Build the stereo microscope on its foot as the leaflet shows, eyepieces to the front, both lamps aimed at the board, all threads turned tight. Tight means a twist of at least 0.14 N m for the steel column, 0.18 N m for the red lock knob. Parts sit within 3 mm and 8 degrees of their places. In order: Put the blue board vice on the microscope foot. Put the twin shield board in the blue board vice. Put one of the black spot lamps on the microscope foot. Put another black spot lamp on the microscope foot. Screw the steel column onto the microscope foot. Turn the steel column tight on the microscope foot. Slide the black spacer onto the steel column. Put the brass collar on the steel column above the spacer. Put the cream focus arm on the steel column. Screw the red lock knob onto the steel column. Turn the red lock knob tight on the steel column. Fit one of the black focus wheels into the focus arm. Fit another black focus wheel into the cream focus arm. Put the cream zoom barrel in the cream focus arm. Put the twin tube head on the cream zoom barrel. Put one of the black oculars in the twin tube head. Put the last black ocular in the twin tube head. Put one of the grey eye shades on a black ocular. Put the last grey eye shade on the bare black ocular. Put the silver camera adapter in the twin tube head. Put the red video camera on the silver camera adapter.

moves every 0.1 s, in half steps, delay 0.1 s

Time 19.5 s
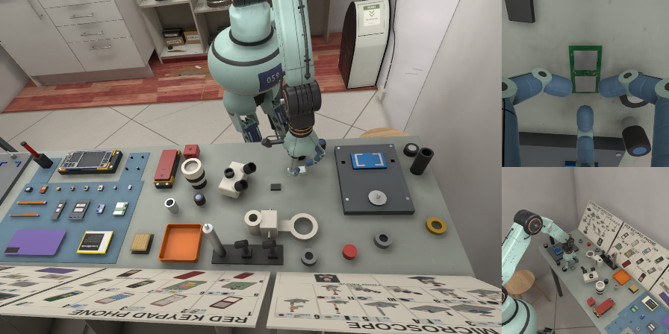C552 R513668377500600500547500588029t500477632i519512632m480511632e505535428

R500528500
R500518500
hold
R500502500
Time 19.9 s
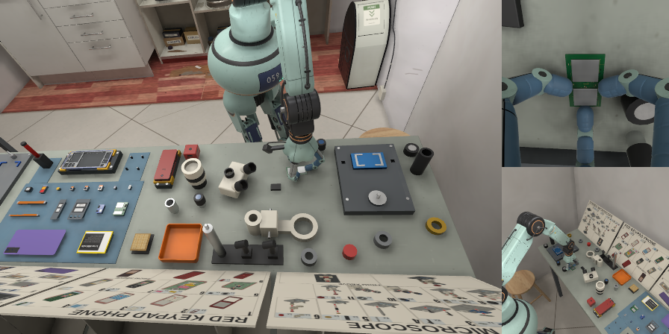C552 R513673376500600500547500588029t500477632i519512632m481511632e505539426

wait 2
Rt500502499i497498499m503498499
Rt500508496i489493493m512494493
Rt500514492i482489487m519490487
Rt500515492i481489486m519489486
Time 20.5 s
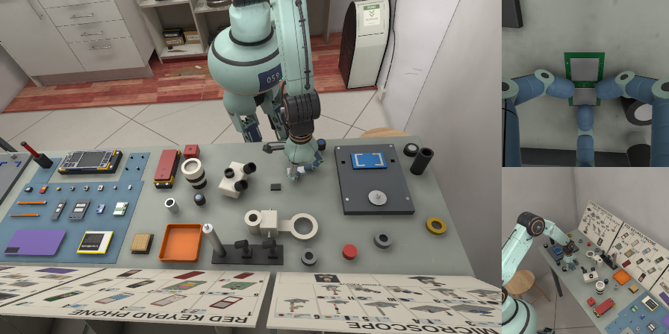C552 R513673376500600500547500588023t500480631i516510631m484509631e505539426

Rt500514492i482489487m518490487
Rt500513492i483490487m517490487
Rt500511493i485491489m515491489
Rt500509494i487492491m513492491
Rt500508495i489493492m511493492
Rt500507496i490494493m510494493
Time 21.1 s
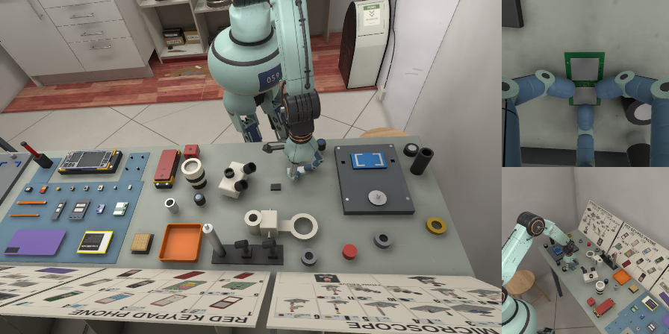C552 R513673376500600500547500588022t500480632i516510632m484509632e505539426

Ri491494494m509495494
Rt500506496i491495494
Ri492495494m508495494
R500498500
R500494500t500506497i492495495m508495495
R500488500
R500482500
R500484500
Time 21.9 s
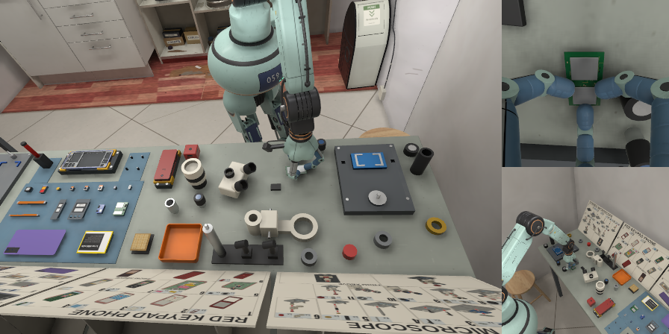C552 R513671376500600500547500588022t500480632i516509632m484509632e505538426

hold
hold
Rt500505496i493496495m507496495
hold
R506488500t500505497
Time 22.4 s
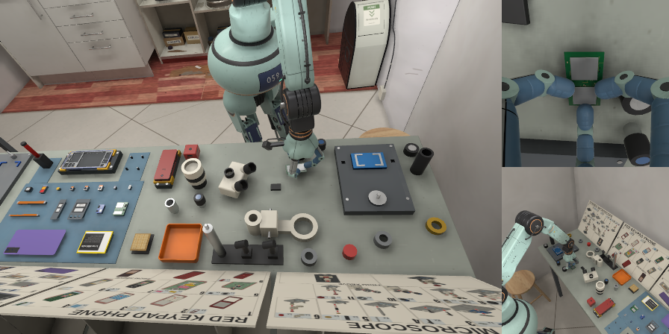C552 R513670376500600500547500588022t500480632i516510632m484509632e505536427

R518468499t500506497i492496495
R540456498498502500500m508496495
R566456499500504500500
R586464499500504502500
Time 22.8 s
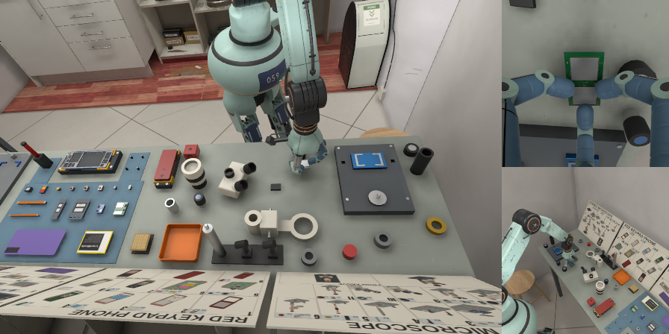C552 R518664376500600500547500588022t500480632i516510632m484509632e507533430

R594472501500506502500
R596480501500506500500
R598488499500506500500
R596494499500506500500
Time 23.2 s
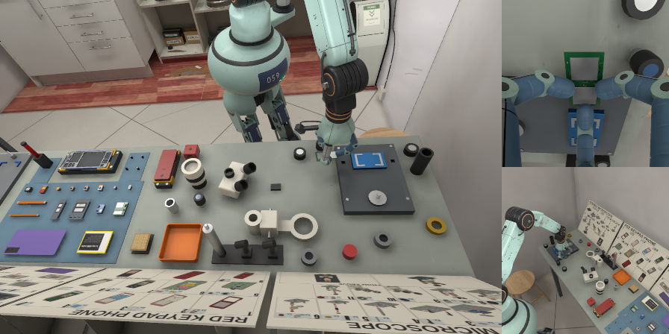C552 R538657376499600500551501586022t500480632i516510632m484509632e516533434

R596498501500506500500
R590504501500504500500
R574512500500504500500
R550518499
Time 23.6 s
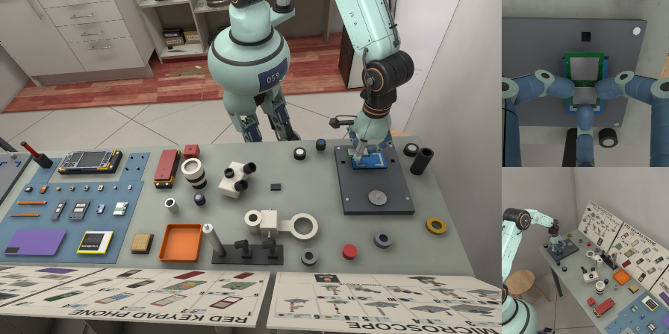C552 R558657376498600500554501584022t500480632i516510632m484509632e526539434

R522526499
R506524500
hold
hold
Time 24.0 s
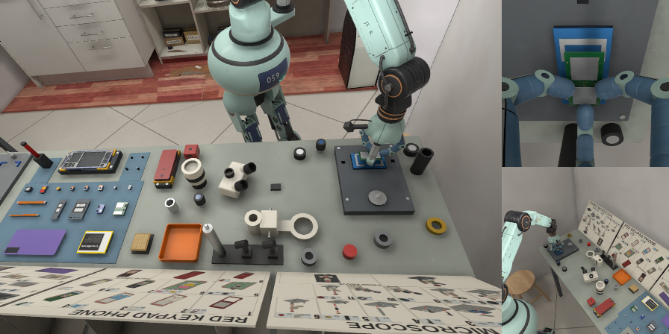C552 R565662375498600500555501583022t500480632i516510632m484509632e531544433

hold
hold
R498504498500500498500
R498508498
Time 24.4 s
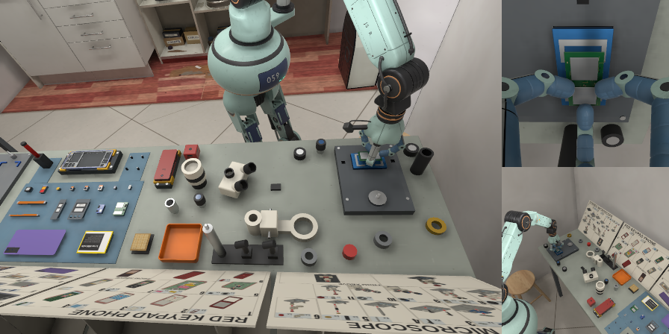C552 R565662375498600500555501583022t500480632i516510632m484509632e531544433

R498510498
R500510500
R500510500
R500508500
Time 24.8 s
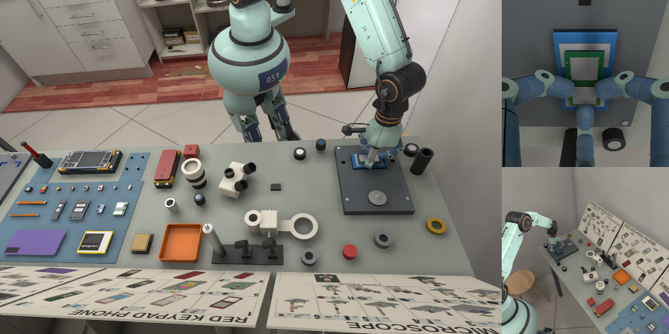C552 R565664375499600500555501583022t500480632i516510632m484509632e530545433

R500506500
R500506500
hold
R500502500
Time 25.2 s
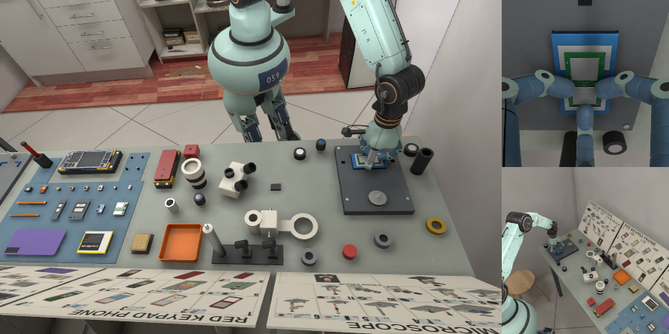C552 R565665375499600500555501583022t500480632i516510632m484509632e531546432

hold
hold
Rt500503499i496498498m504498498
Rt500501500i499500500m501500500
Rt500498500i502501500m498501500
Rt500495500i504502500m496502500
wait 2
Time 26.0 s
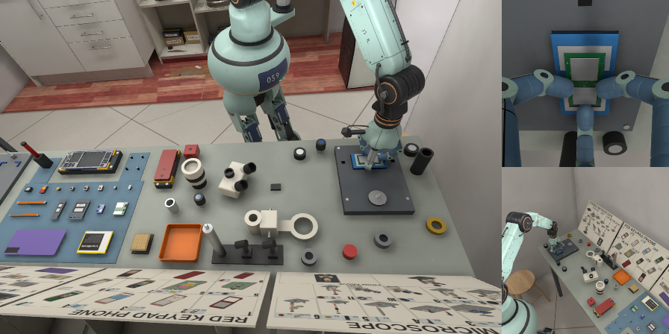C552 R564666375499600500555501583026t500478632i518511632m483510631e531546432

Rm497502501
hold
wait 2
R500492500
R500480500m498501501
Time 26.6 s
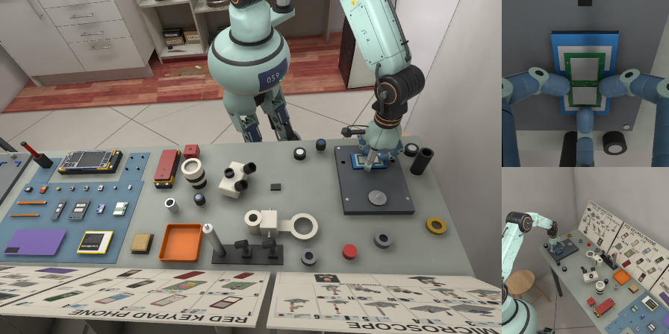C552 R564665375499600500555501583032t500475632i520512632m480512632e531546432

R500468502i501501500
R500460502
R500466500i501501501
R500478500i501500501
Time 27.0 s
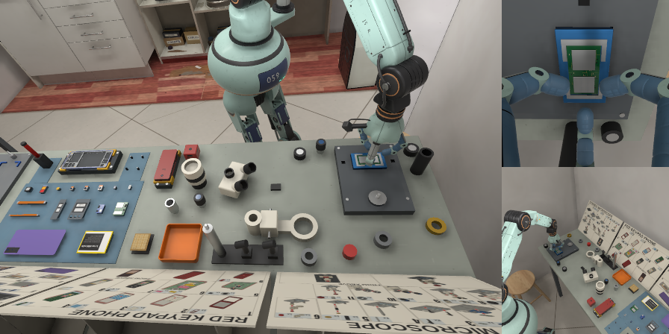C552 R565659375499600500555501583034t500475632i521512632m478513632e530542434

R500488500
hold
Rt500500501
hold
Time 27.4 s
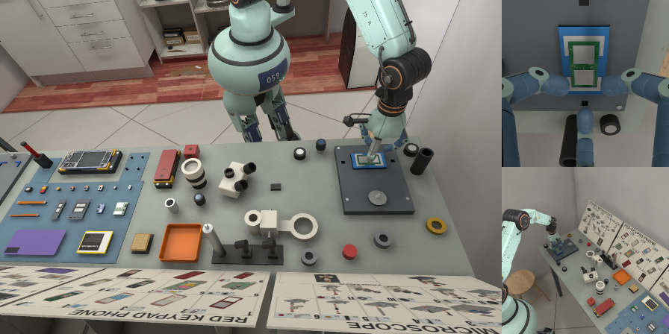C552 R564656375499600500555501583034t500475633i522512633m478513632e529540435

hold
Rt500494506i506504506m494503506
Rt500480512i521512514m479512514
Rt500458515i533519515m467519515
Rt500457508i538522508m463522508
Rt500467501i528516501m472516501
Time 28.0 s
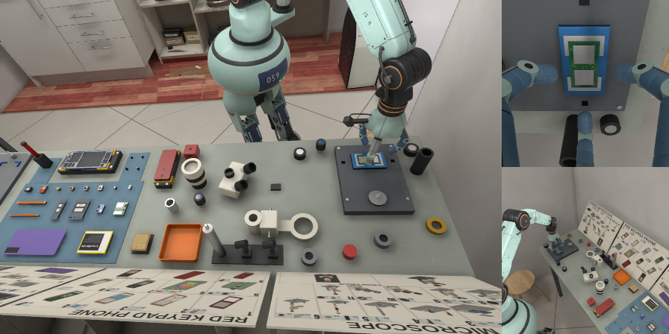C552 R564656375499600500555501583079t500453646i541524647m458524646e529541435

Rt500483497i517510497m483510497
hold
Rt500497499m497502499
hold
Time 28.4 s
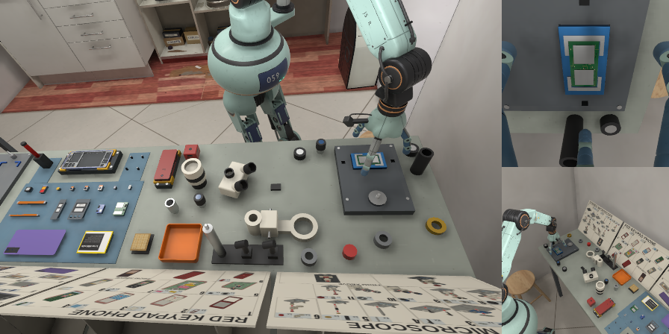C552 R564656375499600500555501583142t500419647i570540647m430540647e529541435

Rt500506500i495497500m506497500
R500494498t500513500i490494500m511494500
R496488498500502500500t500512500i490494500m510494500
R488488499500508500500t500509500i491495500m509495500
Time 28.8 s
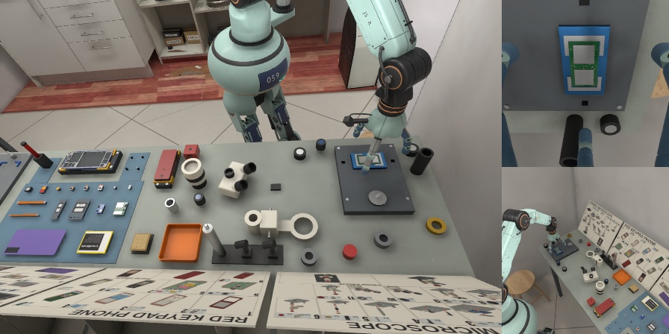C552 R564656375499600500555501583134t500425647i565538647m435537647e529540435

R480490497500514500500t500506500i491495500m510495500
R472492493500520500500t500504500i490494500m510495500
R464494494500526500500t500505500i491495500m509494500
R462496494500528500500t500507500i491494500m509494500
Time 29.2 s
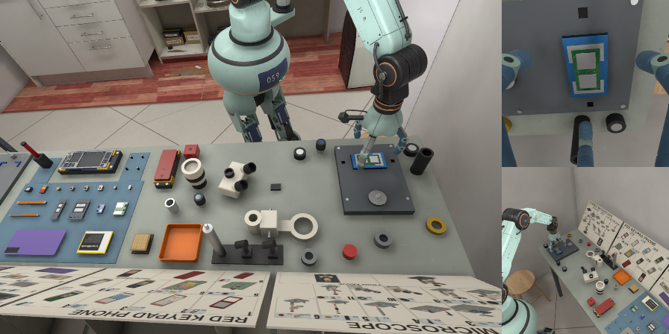C552 R560653374499600500564501577108t500435647i553531647m448531647e527538435

R462496494500530500500t500508500i490494500m510494500
R460496494500530500500t500508500i490494500m510494500
R460494494500530500500t500508500i490494500m510494500
R460496494500530500500t500508500i489494500m511494500
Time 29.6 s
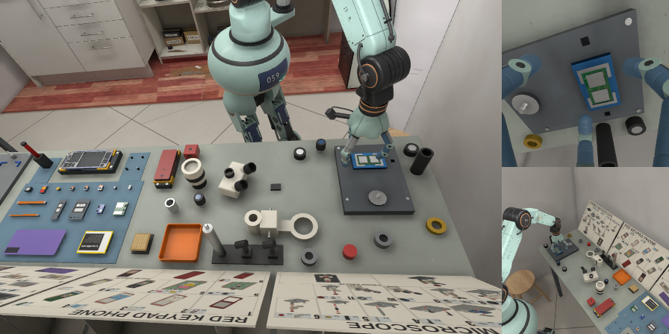C552 R552652373499600500579501561085t500444647i542524647m459524647e522535435

R460496494500530500500t500508500i489494500m511494500
R458496494500530500500t500511500i489494500m511494500
R458496494500530500500t500512500i495497500m505497500
R456496494500530500500t500512500i495497500m504497500
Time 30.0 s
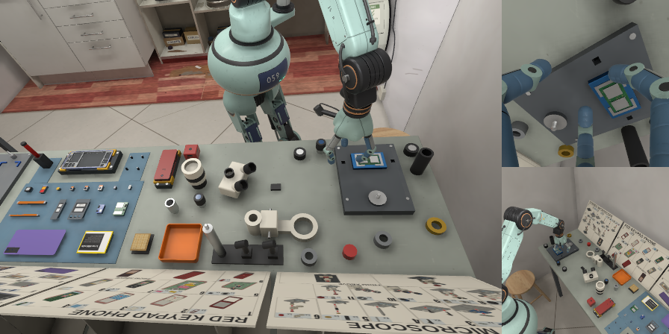C552 R543651372499600500591501541058t500455647i529517647m471517647e517533434

R454494494500532500500t500512500
R454494492500530500500t500506498i489494496m510494496
R454496494500528500500t500505500i499500500m501500500
R452496493500526500500
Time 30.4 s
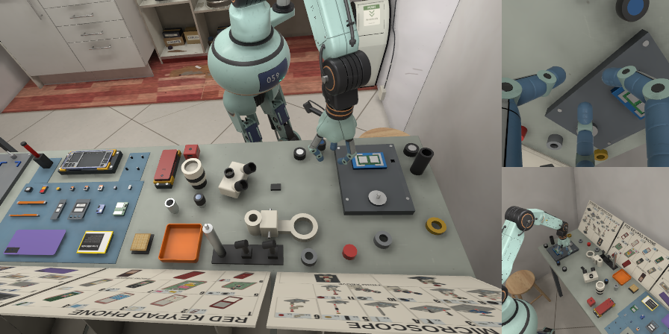C552 R533650371500600500598500519039t500470647i523513646m477513646e512530434

R454496492500524500500
R454496494500522500500t500501500i502501500
R452494495500518502500
R454494494500514502500
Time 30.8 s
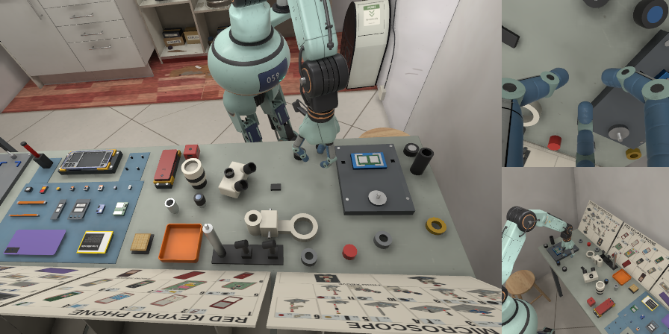C552 R522649369500600500600500499039t500472647i524514647m476514647e507529433

R456496494500512500500
R464496494500508500500
R470496496
R478498497
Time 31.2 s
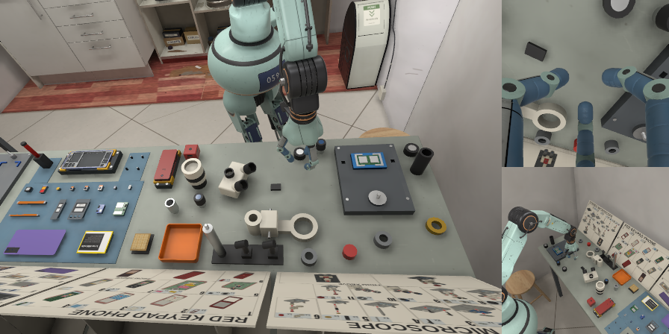C552 R513648368500600500600500490039t500472647i524514646m476514647e502528433

R486498497
R494498498500502500500
R498500500
hold
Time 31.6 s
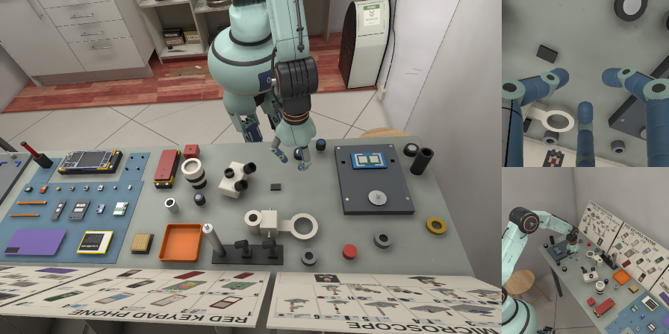C552 R509648368500600500599500490039t500472647i524514646m476514647e501527433

hold
B503500500
B513500502
B526499504
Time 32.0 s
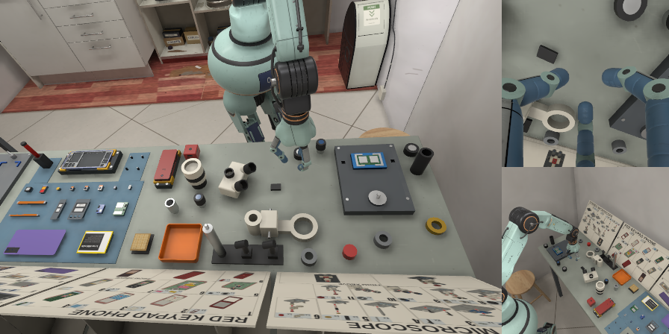C552 R509647367500600500599500489039t500472647i524514646m476514647e501527433

B539499505
B549499506
B557499507
B561499508
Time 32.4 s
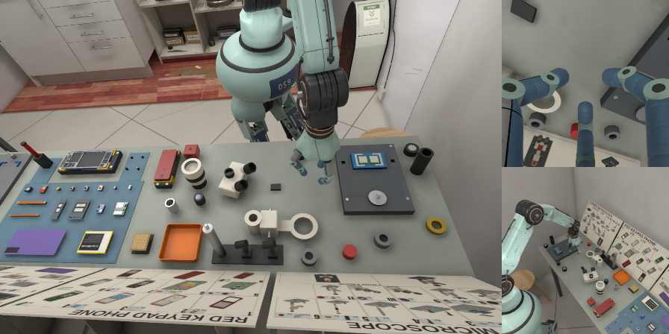C552 R523648353500600500600500491039t500472647i524514646m476514647e511527421

B560499508
B558499507
B552499506
B544499506
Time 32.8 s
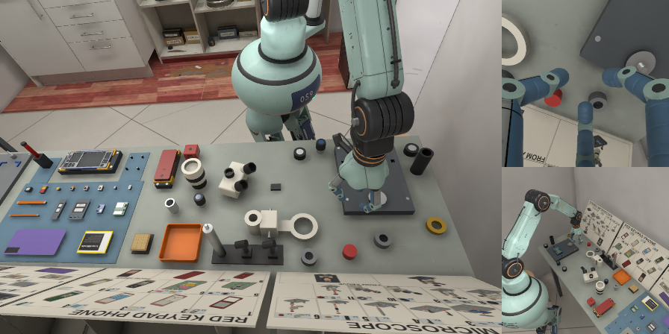C552 R543648334499600500600501493039t500472647i524514646m476514647e530527401

B532499505
B518499503
B506500501
hold
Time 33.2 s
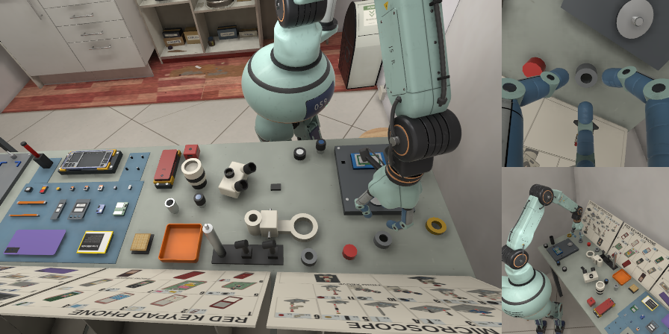C552 R553648324499600500600501495039t500472647i524514646m476514647e540527389

hold
hold
hold
hold
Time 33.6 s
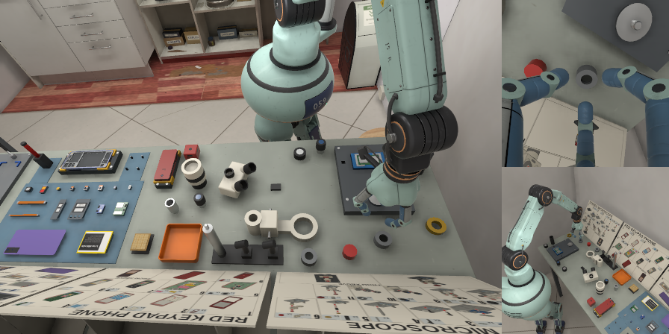C552 R552648325500600500600500495039t500472647i524514646m476514647e540527390

hold
R480492496500508500500
R456484490500518500500
R426486482500534500500
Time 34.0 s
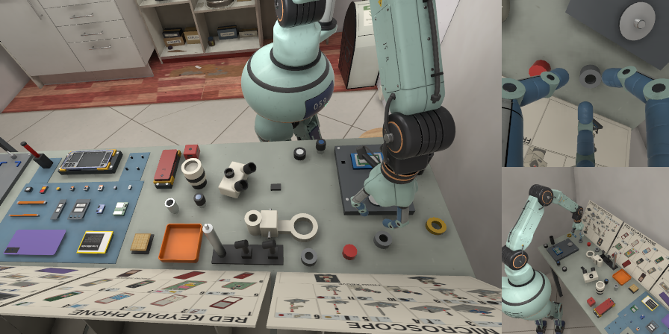C552 R549647324500600500600500490039t500472647i524514646m476514647e540527390

R404492478500548500500
R392496476500554500500
R390494474500558500500
R392492474500558500500
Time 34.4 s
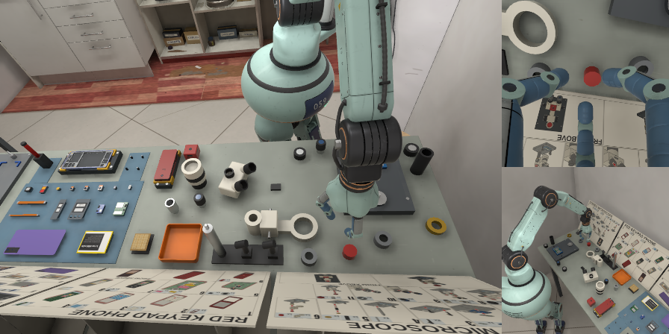C552 R528645320500600500590500456039t500472647i524514646m476514647e530527388

R392492476500558500500
R392490476500558500500
R394488476500556502500
R402490480500548502500
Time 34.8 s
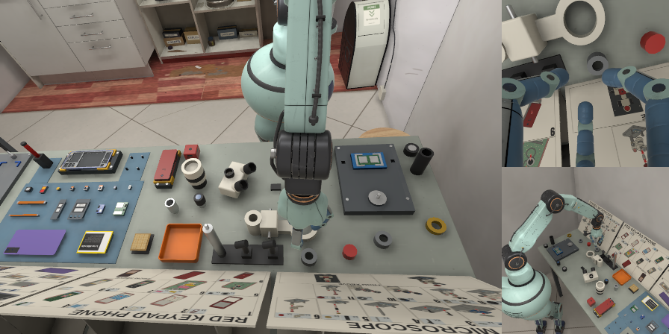C552 R505643315501600500562500421039t500472647i524514646m476514647e518529385

R418492482498536500500
R452508488498522500500
R482524496
R496520498500502502500
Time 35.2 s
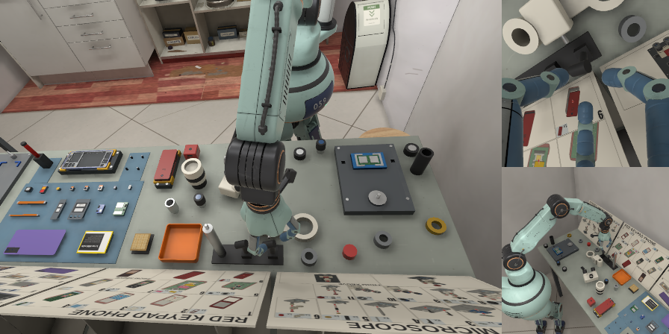C552 R490643312501600500541499409039t500472647i524514646m476514647e509533383

hold
R500500500
hold
R502502500
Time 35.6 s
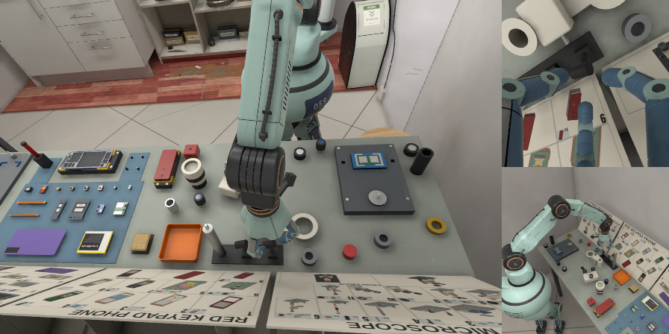C552 R490645312500600500541500409039t500472647i524514646m476514647e509535382

R504512504500496500500
R504524508500494500500
R502538506
R502548502
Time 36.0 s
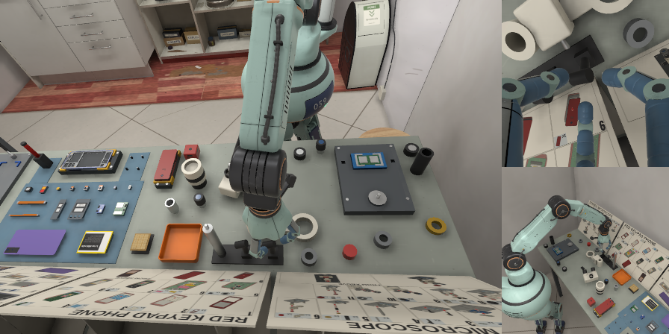C552 R490648312500600500543500410039t500472647i524514646m476514647e509535382

R500546500
R500536500
R500526500
R500516500
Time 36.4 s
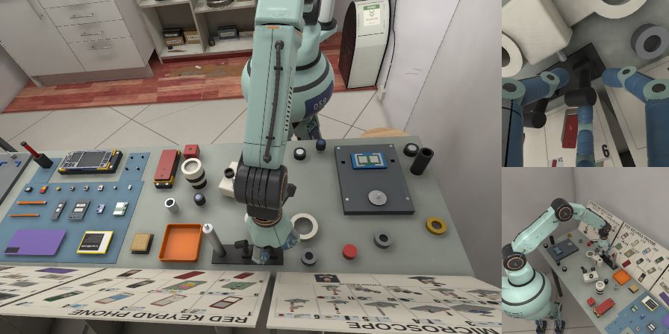C552 R490657313500600500543500410039t500472647i524514646m476514647e508540379

R500508500
R500502500
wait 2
Rt500505500i496498500m505497500
hold
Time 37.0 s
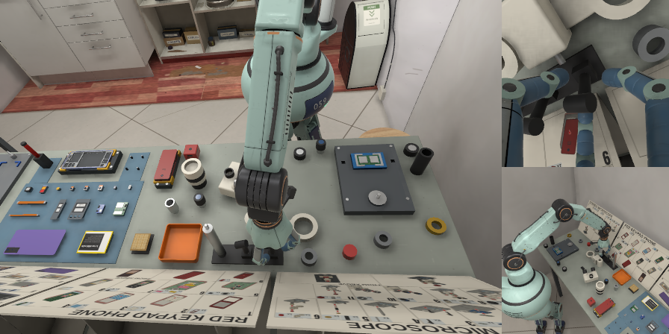C552 R490659313500600500543500410039t500472647i524514646m476514647e508541378

Rt500505500i496498500m505497500
Rt500505500i496497500m505497500
Rt500505500i496497500m505497500
Rt500505500i496497500m505497500
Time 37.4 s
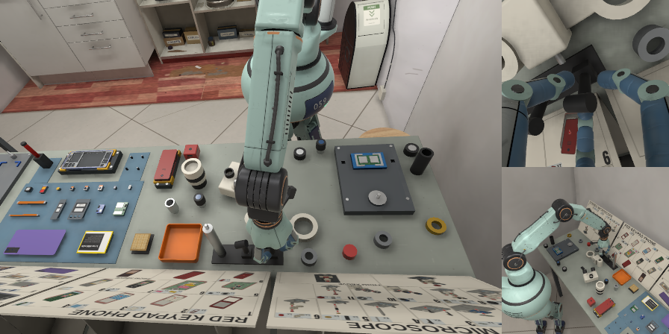C552 R490659313500600500543500410026t500480647i519511647m482510647e508541378

Rt500505500i496498500m505497499
Rt500505500i496498500m505497499
Rt500505500i496498500m505497500
Rt500506500i496497500m504497500
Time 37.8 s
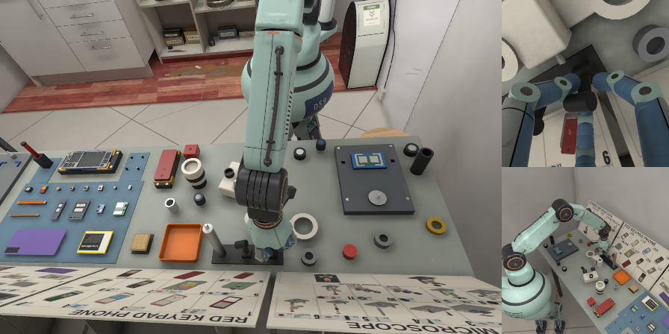C552 R490659313500600500543500410014t500486647i514508647m488507647e508541378

Rt500500499i496497500m500500499
Rt500499499i495497500m499500499
Rt500506498i496498498m507496497
Rt500512496i492496495m513492494
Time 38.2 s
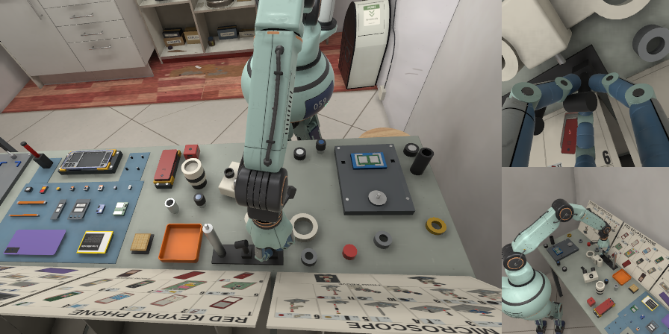C552 R490659313500600500543500410011t500486647i511506647m487507647e508541378

Rt500513495i490495493m515491492
Ri489494493
Rt500510495
hold
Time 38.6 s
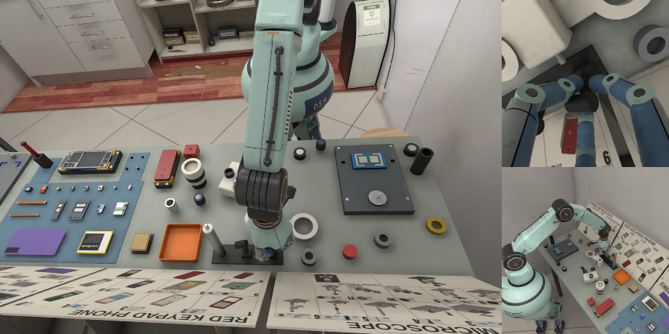C552 R490659313500600500543500410009t500489647i511507646m489507647e508541378

hold
R500480500
R502460500
R510454504
R524458508
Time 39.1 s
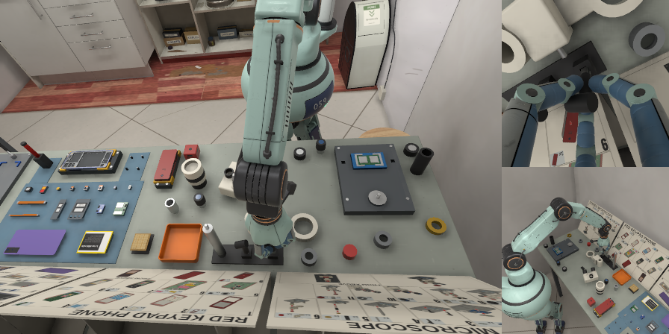C552 R491653313500600500543500410008t500489647i511507646m489507647e509539380

R552464518
R580474530
R596482544
R594488554t500511494i489493493m514489491
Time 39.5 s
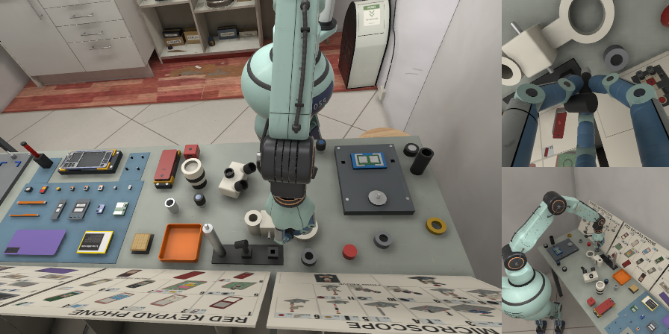C552 R504646318500600499544500410008t500489647i511507646m489507647e515531385

R590494560
R588498566t500512494i487492492m516488490
R584500568t500511495i489494494m514489492
R586500570t500512494i488493492m516489490
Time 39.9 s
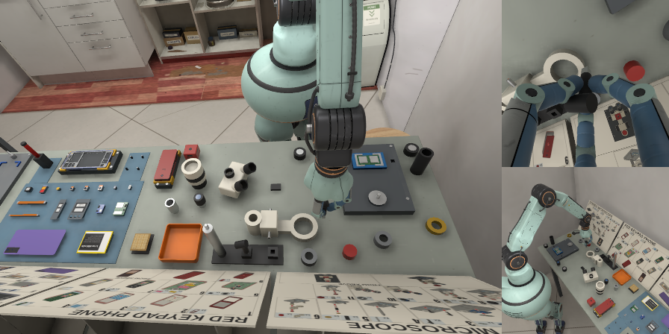C552 R524645331499600499543500410008t500489647i510506646m489507647e526522392

R584500570t500514493i486492491m517488489
R584502568m518487488
R586502568
R584500568m517488489
